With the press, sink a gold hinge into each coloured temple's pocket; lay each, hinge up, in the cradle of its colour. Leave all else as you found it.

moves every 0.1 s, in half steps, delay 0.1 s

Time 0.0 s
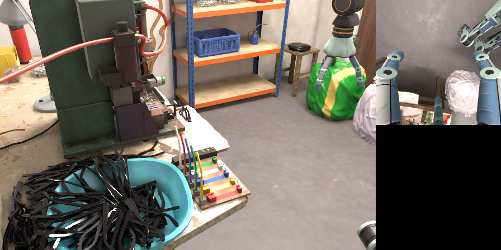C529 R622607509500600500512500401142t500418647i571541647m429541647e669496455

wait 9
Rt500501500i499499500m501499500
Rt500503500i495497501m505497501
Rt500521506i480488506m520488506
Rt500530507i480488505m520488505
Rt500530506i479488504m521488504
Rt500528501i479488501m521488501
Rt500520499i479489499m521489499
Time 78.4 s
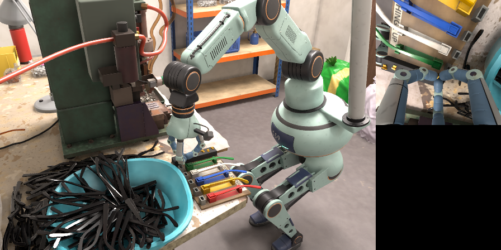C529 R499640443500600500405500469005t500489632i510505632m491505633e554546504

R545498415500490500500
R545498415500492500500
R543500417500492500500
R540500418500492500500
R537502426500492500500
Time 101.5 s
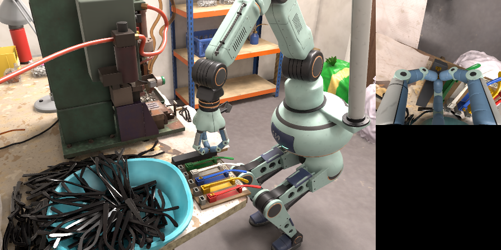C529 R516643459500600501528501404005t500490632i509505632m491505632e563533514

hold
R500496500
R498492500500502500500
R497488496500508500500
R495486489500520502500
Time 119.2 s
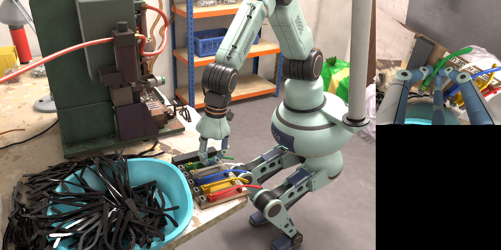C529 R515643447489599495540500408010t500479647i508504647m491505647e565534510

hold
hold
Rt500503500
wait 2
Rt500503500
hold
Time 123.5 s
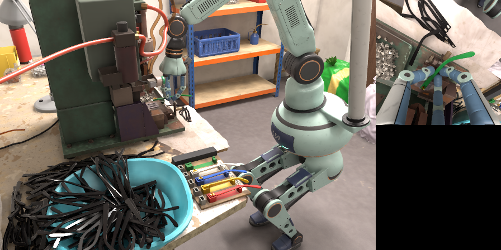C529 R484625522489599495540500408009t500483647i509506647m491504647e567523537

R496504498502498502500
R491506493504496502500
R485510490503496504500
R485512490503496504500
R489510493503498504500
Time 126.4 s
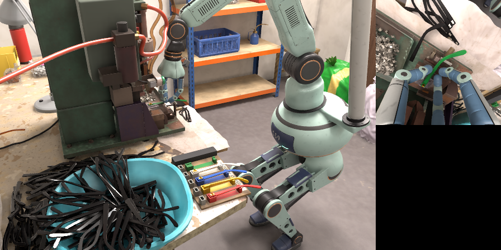C529 R483626521485599498543505410012t500477647i508505647m491504647e568523537

R497498574497502496500t500501500
R479504590495504495500t500501500
R470506593497504496500t500501500
R458506594498502498500t500500499
R447506590
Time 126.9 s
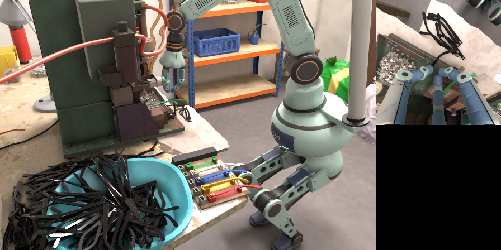C529 R482625541488599495540500409011t500479647i508505647m491505647e566523541

R443506590
R441506585
R436510577
R430514562
R422518547
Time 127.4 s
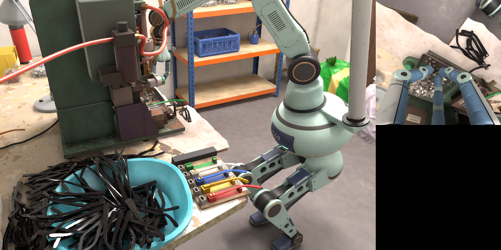C529 R466626564488599494540499409011t500479646i508505647m491505647e552532549

R417522534
R427526523
R440530515
R463532508
R482532500
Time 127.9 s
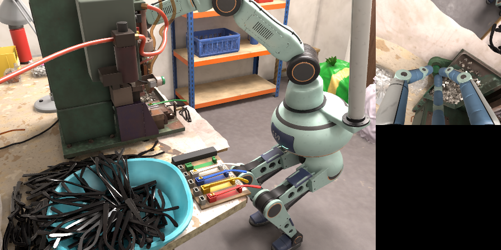C529 R446633573489599494540500409011t500479646i508505647m491505647e535549556

R494528497
R498522498
R500520500i502501501
R500520500i504502502m501500499
R500516500i503502502
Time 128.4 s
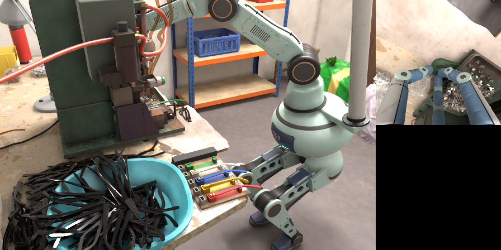C529 R444638573487599495540500408009t500479646i506503645m491505647e532552557

R500510500i503503502
R500494500
R500478500
R500474500
R500474500
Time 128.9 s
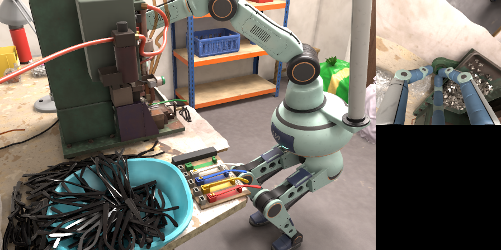C529 R444636573488599495540500408011t500479646i508505646m492505646e533551557

R502486500i500499500
R502496500
Rm500500501
hold
R502500500
R512496497
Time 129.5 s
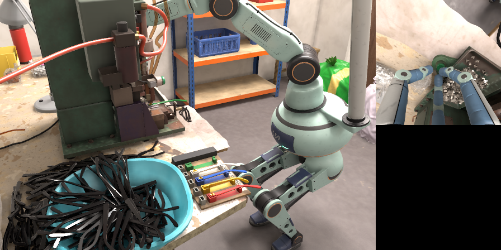C529 R444633573488599495540500408011t500479646i509505647m492505647e533550557

R527492493
R548484486
R567480480
R576478473
R573480467
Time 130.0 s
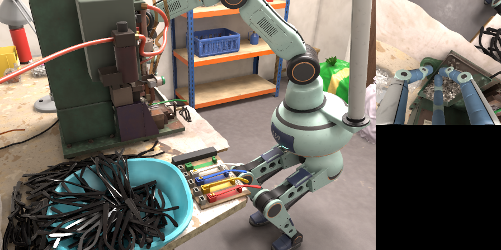C529 R456629570487599495540500408011t500479646i509505647m492505647e542541554

R566484452
R558490441
R555492432
R551494428
R549494425
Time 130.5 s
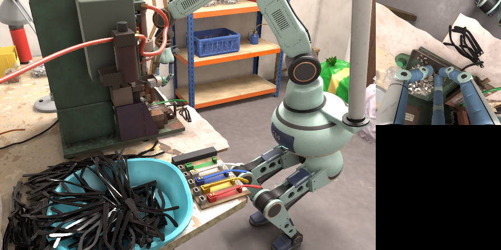C529 R473626555487599495540500408011t500479646i509505647m492505647e557528546

R545494427
R539496430
R530498433
R519498440
R511496443
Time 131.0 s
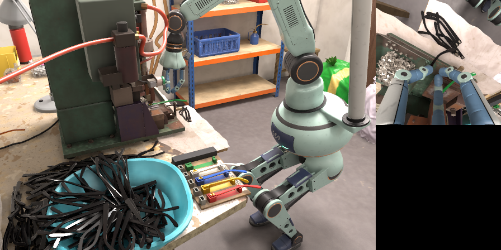C529 R483625536488599495540501408011t500479646i509505647m492505647e568523540

R509498447
R506498450
R505498460
R503500474498500500500
R501500488
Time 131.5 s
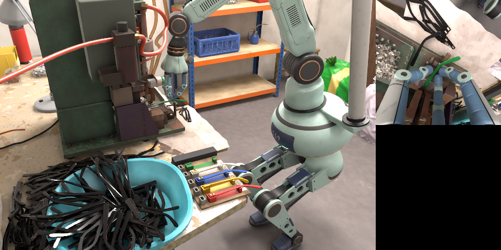C529 R485624523488599495540500408011t500479646i509505647m492505647e569522538

hold
R500500500
hold
hold
hold
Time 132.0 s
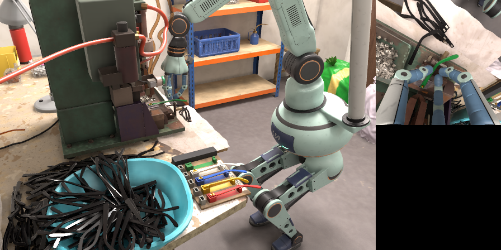C529 R485624522488599494540500408011t500479646i509505647m492505647e569522538

hold
hold
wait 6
R487506494
R475512489
R475516489
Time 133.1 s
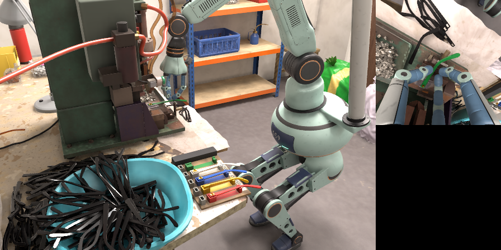C529 R484625521488599494540500408011t500479646i509505647m492505647e568523537

R481518492500502500500
R489518495
R494516497
R496508501
hold
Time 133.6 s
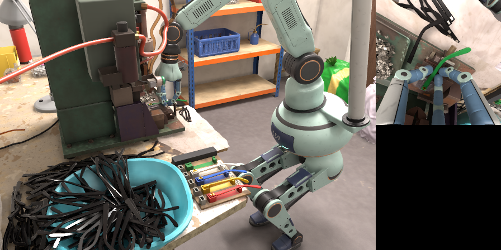C529 R480629520488599495539500408010t500479646i509505647m492505647e563526536

Rm498500500
hold
Rm497499500
hold
Rt500502501m497500501
Rt500503500m498501501
hold
Rt500503500m499502501
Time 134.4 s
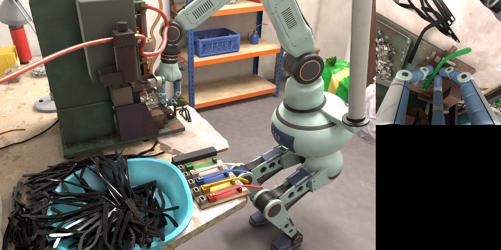C529 R480629520488599494539500408010t500480647i509505647m491504646e563526536

Rm500502501
Rt500503500m501502501
hold
Rt500503500
Rm499499500
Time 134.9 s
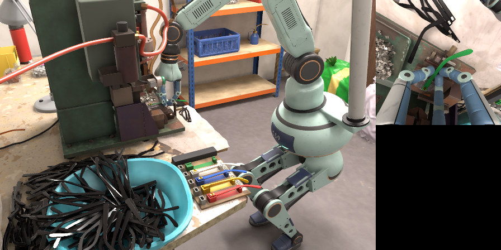C529 R480629520488599494539500408008t500483647i509505647m493506647e563526536

Ri499499500m498498500
hold
Ri499498500m497498500
hold
hold
R500498500
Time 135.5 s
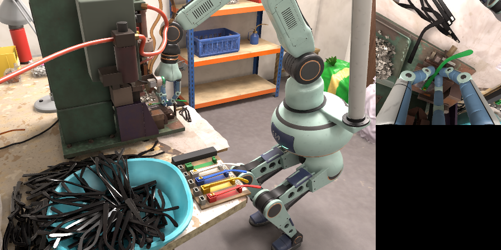C529 R480629520488599494539500408008t500484648i508505647m492505646e563526536

R502492502
R509484505
R521480509i502500500m502500500
R539480509
R556484503i503499500
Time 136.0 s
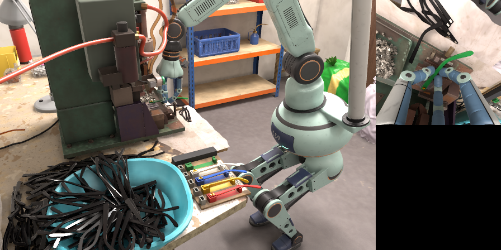C529 R482626521488599494539500408009t500483648i508505647m491505647e566524537

R569490480
R572496454i501498499m501498499
R565500429i499498499m500496499
R555500412
R548502401
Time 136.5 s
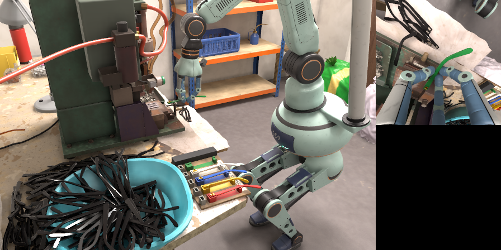C529 R499624513487599495539500408009t500484648i510505647m492506647e579519538

R547502399
R544504401
R541506398
R533512395
R525518396
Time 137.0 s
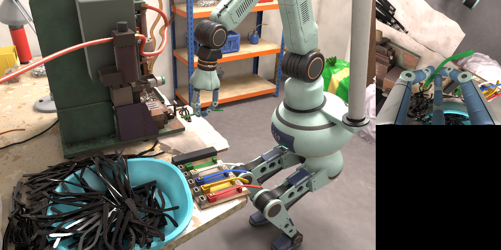C529 R512625486488599495539501408008t500483648i509505646m492505647e579519534

R519524394
R515528393
R510530401498500498500
R507532410
R498534435
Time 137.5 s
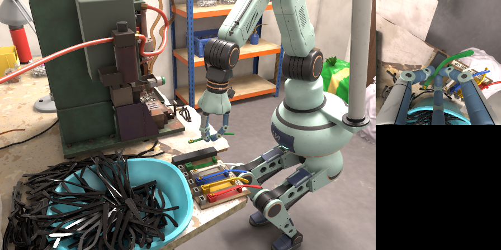C529 R517631457489599496539500408008t500483648i509505646m492505647e571526520

R491534459
R488528480
R489518493500500500500
R494508499
hold
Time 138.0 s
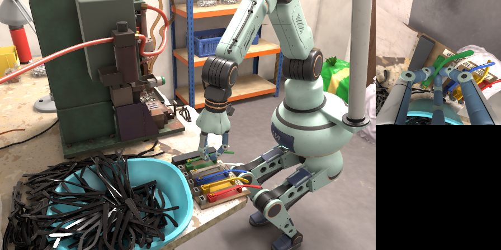C529 R515639447489599496539500408008t500483648i509505646m492505647e566533511

hold
R502506500501498506500
R504512500505498509500
R506512501505498505500
R502512500506500497500
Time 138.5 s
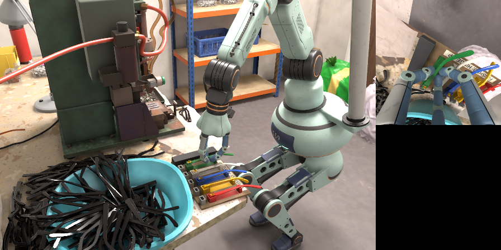C529 R515641447486599497540503408008t500483648i509505646m492505647e566533510

R500510500505500493500
R498508498503500492500
R500504500
R500502500
hold
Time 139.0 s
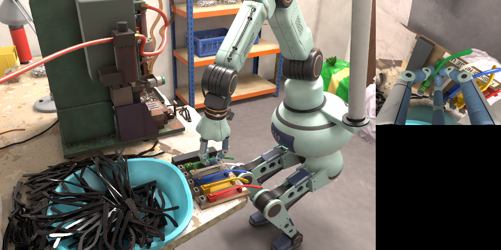C529 R516643447490599501540505409008t500483648i509505647m492504647e564535508

hold
Rt500498499i498501500m500501500
Ri497501500
Rm499502500
Rt500498500i499500500m500501500
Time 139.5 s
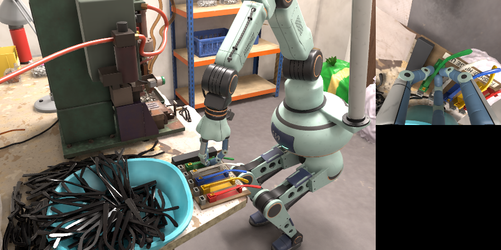C529 R516643447490599501540505409009t500481648i508505647m492505647e564535508

Rt500497500i501499500m500499500
Rm500499500
hold
hold
Rt500501499
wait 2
R498500500
R498498498
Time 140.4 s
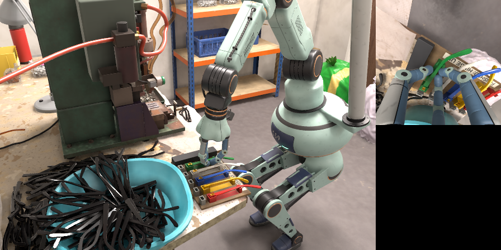C529 R516643447490599501540505409010t500479646i508505647m491505647e564535508

R498488498
R500480496
R503476490
R506478483498500502500
R512488469494500501500
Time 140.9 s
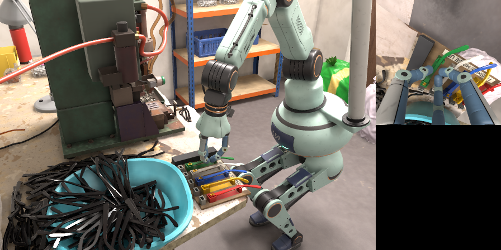C529 R515639446490599500540505409010t500479646i508505647m491505647e565535508

R517500460490500501500
R514508467
R506508485496500501500
R501506494
hold
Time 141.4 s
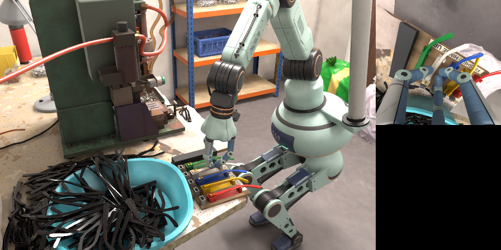C529 R518639438489599495540500408010t500479646i508505647m491505647e566535506

R500500500
hold
hold
R502508502500502498500
R502516502
R500518502
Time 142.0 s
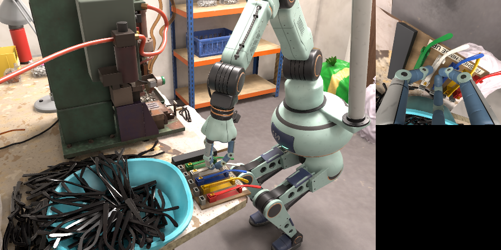C529 R519640438489599495539500408010t500479646i508505647m491505647e566535506

R500514500502500500500
R502510502
hold
R502500502
hold
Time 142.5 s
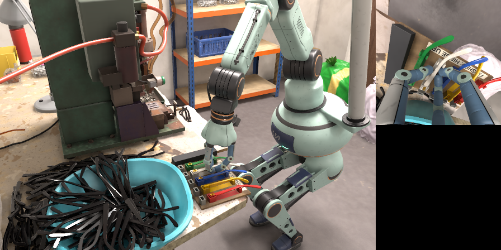C529 R519643439489599496539500408010t500479646i508505647m491505647e565537505

hold
hold
Rt500503500
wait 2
Rt500503500
hold
Rt500503500
Ri501500500
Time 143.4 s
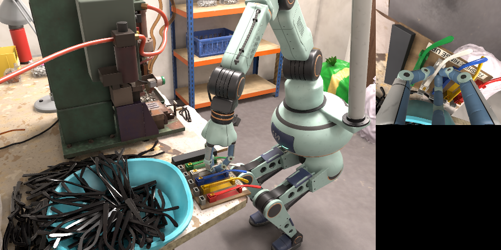C529 R519643439489599496539500408008t500483647i508505647m491505647e565536505

Rt500503500m501499500
Rm501498500
Ri501499500
hold
Ri500498499m500497499
hold
R500496500
R502490500
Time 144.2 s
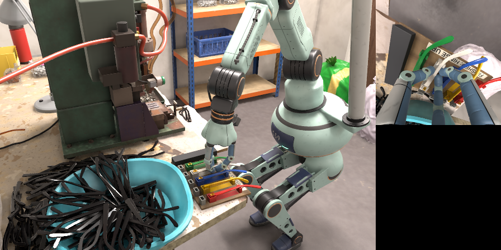C529 R519643439489599496539500408008t500483648i509505646m492505647e565536505

R505478505
R508468513
R506464533
R501462555
R493466576
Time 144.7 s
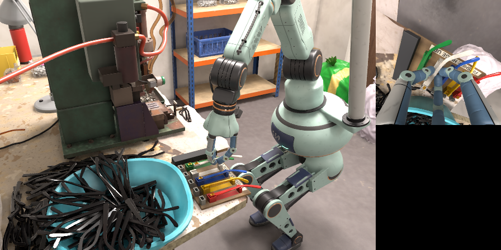C529 R520637442489599495540500408008t500483648i509505646m491505647e568532510

R487470593500500500500
R482474601
R481474602500500500500
R480476598
R477476602
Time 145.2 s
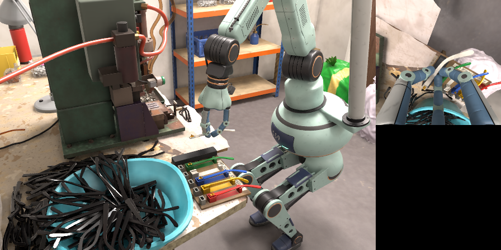C529 R517629467489599494540499408008t500483648i509505646m491505647e574523526

R471482601
R466488599
R460494598
R456498599
R454498599502500502500
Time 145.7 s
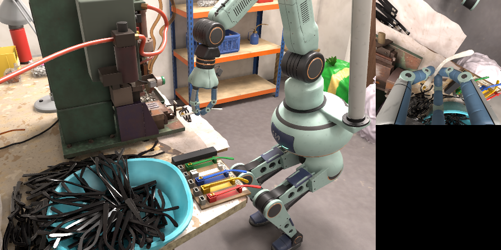C529 R509624493489599494540499408008t500483648i509505646m491505647e580519536

R454498595
R451498587
R447500574
R441500555
R440502533
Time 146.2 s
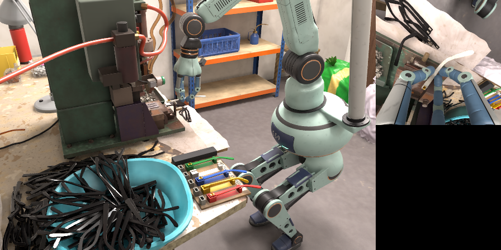C529 R496624518488599494540499408008t500483648i509505646m491505647e577519538

R446506514
R458510501
R472510497
R485508494
hold
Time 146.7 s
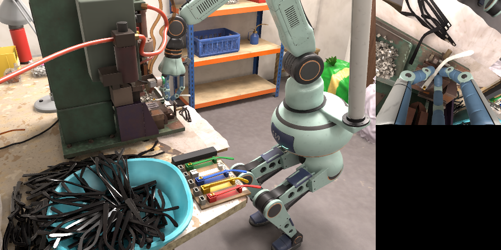C529 R483626522488599494540500408008t500483648i509505646m491505647e566524537

hold
R500500500
hold
hold
R496504498503502504500
R493510493505502509500
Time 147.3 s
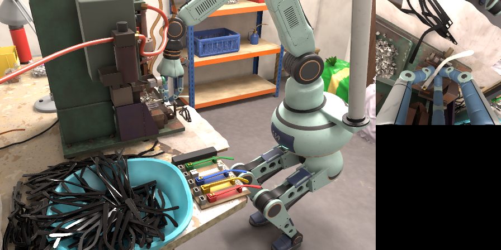C529 R482626521488599495539500408008t500483648i509505646m491505647e566524537

R493512491503502506500
R495512493501502504500
R494510497
R496508500
R498506500
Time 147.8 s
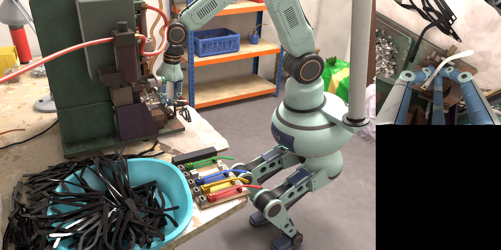C529 R480629520483599497538504408008t500483648i509505646m491505647e565525536

Ri499500500m500501500
R500502500502500500500i498500500
Rm499502501
hold
Rt500498499i500499500
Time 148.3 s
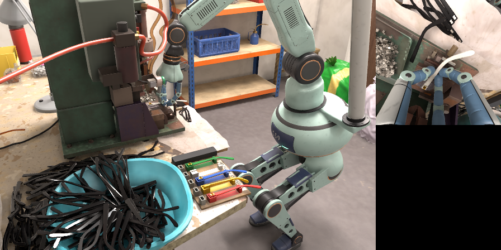C529 R480629520483598498538505408007t500483648i508506646m492505646e565525536

Ri501498500m499500501
Rt500498500
Rt500498500
Rt500498500i500501500m498500501
Rt500498500i500501500
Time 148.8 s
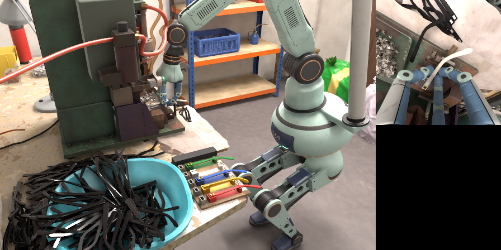C529 R480629520483598498538505408009t500480647i509504646m492505647e565525536

Rt500497500m497501501
Rt500497500
hold
hold
R500500498
R502498498
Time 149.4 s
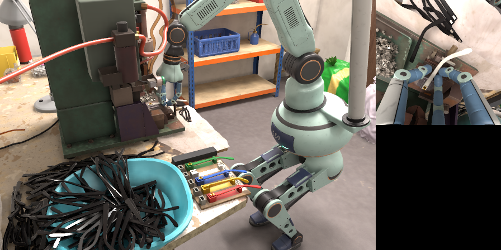C529 R480629520483598498538505408012t500476647i508505646m491505646e565525536

R504488500m499502501
R510480503
R524476515t500501500m501500500
R533480530498500498500m501499499
R519486555t500502499
